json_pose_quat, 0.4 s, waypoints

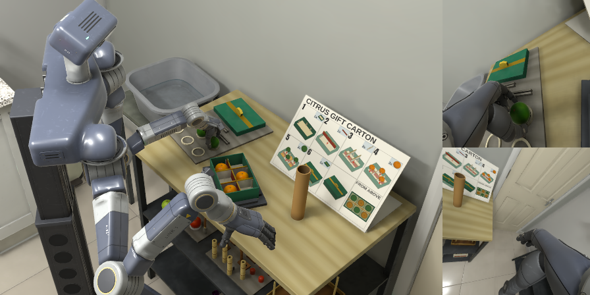R 422 -408 1241, 0 0 -100, 100 0 0, 96, tips 15 -12 123, 21 106 124, 4 106 125, -13 107 122, -28 104 102. L 448 363 936, 2 3 -100, -62 -79 -4, 31, tips 15 -15 125, 15 -79 125, 6 -43 74, -10 -40 66, -22 -39 60. Base. Camera 215 -1300 2335, 12 75 -65, 99 -15 0
{"right": {"position": [0.422, -0.408, 1.241], "rotation": [0.002, -0.707, -0.707, 0.000], "gripper": 0.096, "thumb": [0.015, -0.012, 0.123], "index": [0.021, 0.106, 0.124], "middle": [0.004, 0.106, 0.125], "ring": [-0.013, 0.107, 0.122], "little": [-0.028, 0.104, 0.102]}, "left": {"position": [0.448, 0.363, 0.936], "rotation": [0.020, -0.945, 0.325, -0.006], "gripper": 0.031, "thumb": [0.015, -0.015, 0.125], "index": [0.015, -0.079, 0.125], "middle": [0.006, -0.043, 0.074], "ring": [-0.010, -0.040, 0.066], "little": [-0.022, -0.039, 0.060]}, "base": [0.000, 0.000, 0.000]}

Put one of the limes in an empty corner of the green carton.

{"right": {"rotation": [0.001, -0.707, -0.707, 0.000]}, "left": {"position": [0.448, 0.364, 0.936], "rotation": [0.018, -0.944, 0.329, -0.007], "gripper": 0.011, "thumb": [0.016, -0.026, 0.124], "index": [0.016, -0.068, 0.125], "middle": [0.006, -0.044, 0.073], "ring": [-0.010, -0.040, 0.064], "little": [-0.021, -0.039, 0.058]}}
